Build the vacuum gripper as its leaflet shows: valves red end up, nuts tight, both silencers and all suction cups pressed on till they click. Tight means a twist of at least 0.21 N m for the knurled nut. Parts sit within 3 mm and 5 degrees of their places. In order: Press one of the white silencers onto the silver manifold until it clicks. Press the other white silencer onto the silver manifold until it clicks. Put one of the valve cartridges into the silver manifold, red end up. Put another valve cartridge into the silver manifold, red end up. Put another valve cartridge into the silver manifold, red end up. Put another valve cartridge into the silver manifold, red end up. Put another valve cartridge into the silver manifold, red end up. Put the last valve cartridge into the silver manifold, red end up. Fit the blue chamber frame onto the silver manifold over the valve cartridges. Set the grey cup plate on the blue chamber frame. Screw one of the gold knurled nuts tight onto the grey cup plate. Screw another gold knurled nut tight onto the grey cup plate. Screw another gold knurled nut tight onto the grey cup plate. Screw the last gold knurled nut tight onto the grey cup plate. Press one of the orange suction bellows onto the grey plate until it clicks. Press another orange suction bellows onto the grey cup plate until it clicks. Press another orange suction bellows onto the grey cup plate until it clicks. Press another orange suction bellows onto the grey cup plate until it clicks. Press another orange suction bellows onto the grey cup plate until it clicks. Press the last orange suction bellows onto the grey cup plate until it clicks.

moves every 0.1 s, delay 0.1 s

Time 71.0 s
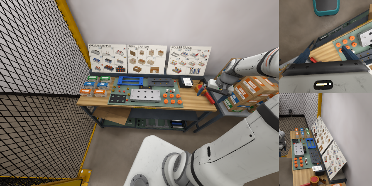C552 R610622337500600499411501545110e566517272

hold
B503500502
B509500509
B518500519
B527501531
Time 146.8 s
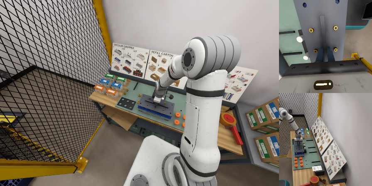C552 R536669355500600500464500407012e543532306

R500499500
hold
R501499500
R500503500
R500507500
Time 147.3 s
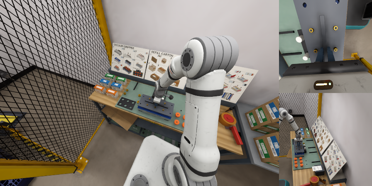C552 R537669355500600500464500407012e542533307

R500510500
R500510500
R500509499
R500508499
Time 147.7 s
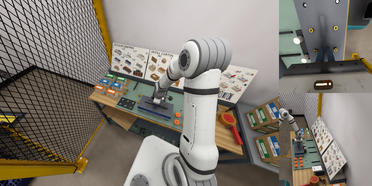C552 R537673355500600500464500407012e542535310

R500504500
hold
hold
hold
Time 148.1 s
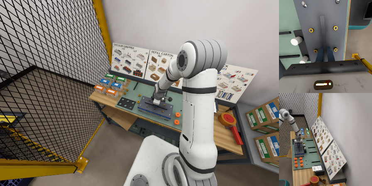C552 R536676355500600500464500407012e542536311

R500500499500500500520
hold
hold
hold
R500500500
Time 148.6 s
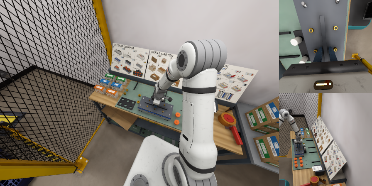C552 R536676355500600500464500407026e542536311

hold
R500499500
R499492501500497500500
R497483503500493500500
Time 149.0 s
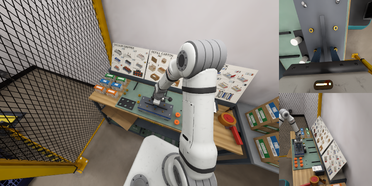C552 R536676355500600500464500407032e542536311

R490475510500487500500
R483472519500483500500
R473478530500481500500
R467487538500482500500
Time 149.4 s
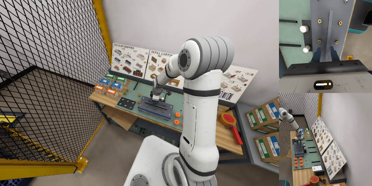C552 R532666361500600500483500401032e541533307

R462497542500484500500
R461503542500486500500
R462509542500485500500
R464515541500484501500
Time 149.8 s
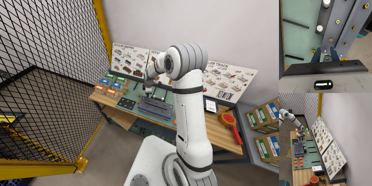C552 R516665378501600499505499400032e533540314

R467524537500483501500
R471532532501482501500
R479538523501482500500
R487540515501483500500
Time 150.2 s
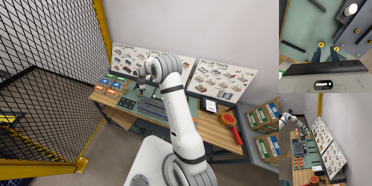C552 R503675392501600499530499405032e525554325

R494532507501488501500
R498521503501493501500
R500509500
R500503500500499500500
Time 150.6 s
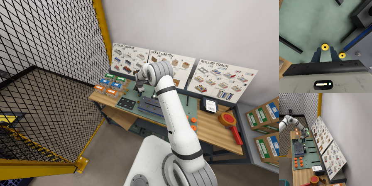C552 R501687395500600499544499410032e522565331

hold
hold
R501507500500500500509
R501513501
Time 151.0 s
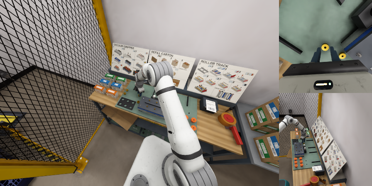C552 R501687395500600499545499410032e522566331

R501516501
R500512501
R500507500
hold
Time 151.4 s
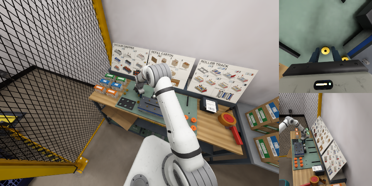C552 R501693396500600499545499411041e522570333

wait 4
R500500500500500500460
hold
hold
hold
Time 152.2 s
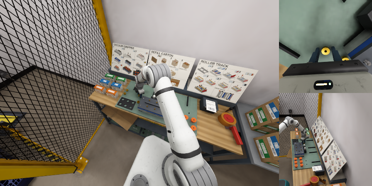C552 R501693396500600499545499411036e522570333

hold
hold
R500496500500499500500
R500491500501497500500
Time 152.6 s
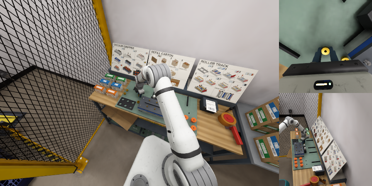C552 R501693396500600499545499411026e522570333

R500482500501492500500
R500473499500487500500
R500467499499484500500
R501467497500482500500
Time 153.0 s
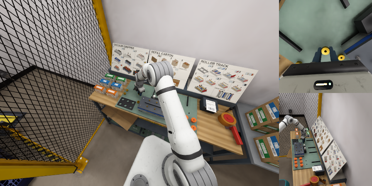C552 R501685396500600500556500417026e522566331

R503471493500482500500
R505475487500482500500
R507480481500482500500
R509484475500482500500
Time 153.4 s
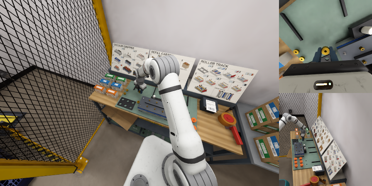C552 R503673392500600500575500434026e524557326

R512487470499482500500
R514490464499482500500
R514495466500483500500
R510499475500485500500
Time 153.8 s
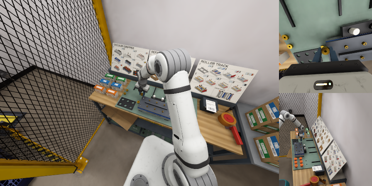C552 R508669379500600500590500456026e527546318

R505502487500488500500
R502503495499492500500
R501502498500496500500
hold
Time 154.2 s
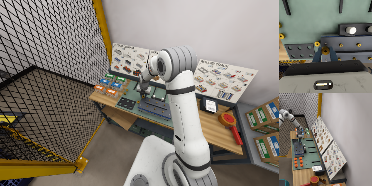C552 R510670374500600499595500470026e528543315

hold
hold
R501503504
R502507507
R503510507
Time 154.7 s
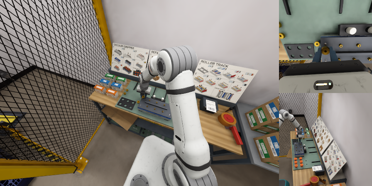C552 R510670374500600500596500470026e528543316

R502510504
R501509502
R501508501500503500500
R501505500500521500500
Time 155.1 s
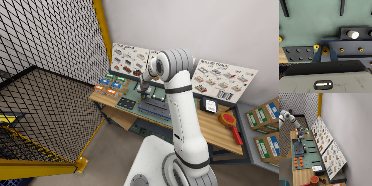C552 R511674376500600500596500470026e528546319

R500503500500542500500
R500503500500553500500
R500503500500555500500
R500503500499556500500
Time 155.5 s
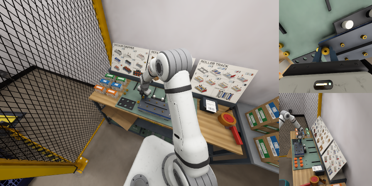C552 R511675377500600500571500430025e528546319

R501502500499556500500
R501503500499556500500
R500503499499556500500
R500503499499556500500
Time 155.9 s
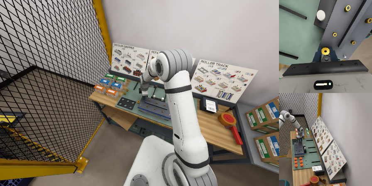C552 R511675377500600500502500400025e528546319

R500503499499556500500
R500503499499556500500
R500503499499556500500
R500503499499556500500
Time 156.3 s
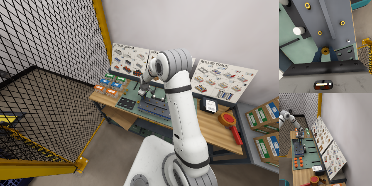C552 R511675377500600500431500428025e528546319

R500502499499556500500
R500502499499556500500
R500502499499556500500
R500503499499556500500
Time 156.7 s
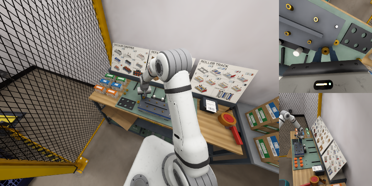C552 R511675376501600500400501498025e528546319

R500503499500556500500
R499503499500556500500
R499503499499556500500
R499503500500556501500
